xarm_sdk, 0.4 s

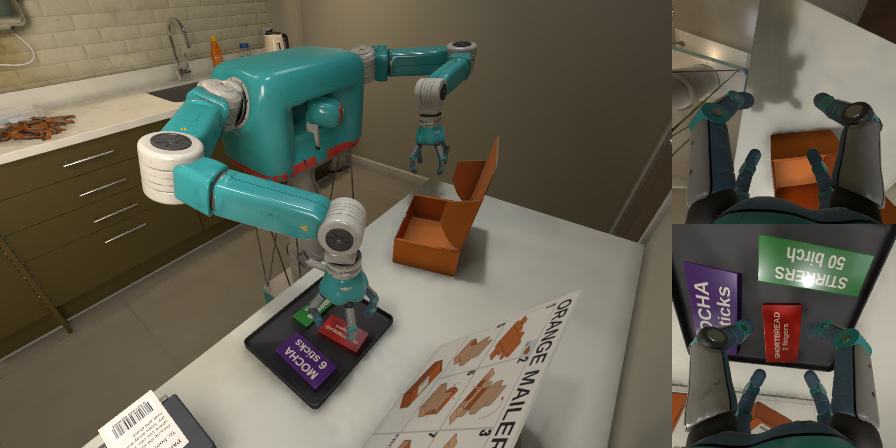R 520 -378 864, -1 0 -100, 59 81 0, 79, tips 0 -48 124, 40 0 123, 0 44 123, -40 0 123. L 383 183 926, 11 4 -99, 45 89 9, 86, tips 0 49 123, 50 0 123, 0 -50 123, -49 0 123. Base. Camera 795 -690 1377, -55 60 -58, 75 66 -3
right.set_servo_cartesian([520.4, -378.1, 864.2, -179.8, -0.4, 143.8])
right.set_gripper_position(531)
right.move_thumb(0.0, -47.7, 123.5)
right.move_index(40.3, 0.0, 122.8)
right.move_middle(0.0, 44.4, 123.3)
right.move_ring(-40.4, 0.0, 122.7)
left.set_servo_cartesian([383.1, 183.2, 925.6, 175.0, 4.2, 152.5])
left.set_gripper_position(582)
left.move_thumb(0.0, 49.5, 123.2)
left.move_index(49.8, 0.0, 123.2)
left.move_middle(0.0, -50.2, 123.3)
left.move_ring(-49.4, 0.0, 123.4)
base.move(0.0, 0.0, 0.0)

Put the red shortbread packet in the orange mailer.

right.set_servo_cartesian([516.9, -378.9, 822.9, -179.8, -0.5, 143.8])
right.set_gripper_position(631)
right.move_thumb(0.0, -53.7, 123.5)
right.move_index(53.3, 0.0, 123.8)
right.move_middle(0.0, 53.4, 123.3)
right.move_ring(-53.4, 0.0, 123.7)
left.set_servo_cartesian([383.2, 183.2, 925.5, 175.0, 4.2, 152.5])
left.set_gripper_position(581)
left.move_thumb(0.0, 49.3, 123.0)
left.move_index(49.8, 0.0, 123.7)
left.move_middle(0.0, -49.6, 123.7)
left.move_ring(-50.4, 0.0, 123.6)
